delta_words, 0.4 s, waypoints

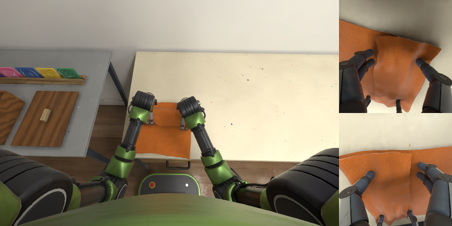R 80 777 355, -1 100 -8, -8 -8 -99, 92, tips 0 -55 146, 12 54 146, -12 54 146. L -103 776 384, 0 100 -7, 1 7 100, 91, tips 0 54 146, 12 -54 147, -12 -54 147. Base. Head 0 63. Camera 1603, 0 89 45, 100 0 0

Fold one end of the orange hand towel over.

R up 3 near 1 tipaway 8 tipright 1 close 1t500501500i500500500m500500500 L up 3 near 1 tipaway 8 open 1t500500500i500500500m500500500 B500500500
